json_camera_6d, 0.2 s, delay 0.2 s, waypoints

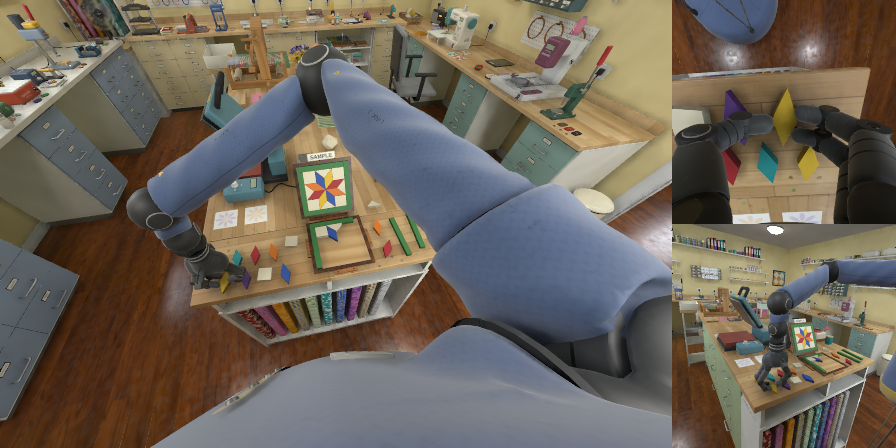R -365 187 738, -1 60 80, -100 6 -6, 22, tips 0 -24 158, 15 22 160, -15 21 160. Base. Head -12 52. Camera 718, 0 -61 -80
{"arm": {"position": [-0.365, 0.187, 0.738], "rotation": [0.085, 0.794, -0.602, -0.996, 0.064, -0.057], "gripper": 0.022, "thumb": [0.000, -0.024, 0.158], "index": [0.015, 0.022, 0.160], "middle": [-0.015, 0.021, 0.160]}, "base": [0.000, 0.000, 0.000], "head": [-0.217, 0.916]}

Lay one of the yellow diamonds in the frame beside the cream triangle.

{"arm": {"position": [-0.364, 0.177, 0.726], "rotation": [0.085, 0.794, -0.602, -0.996, 0.064, -0.056], "gripper": 0.008, "thumb": [0.000, -0.021, 0.157], "index": [0.015, 0.019, 0.159], "middle": [-0.015, 0.018, 0.159]}, "base": [0.000, 0.000, 0.000], "head": [-0.217, 0.916]}
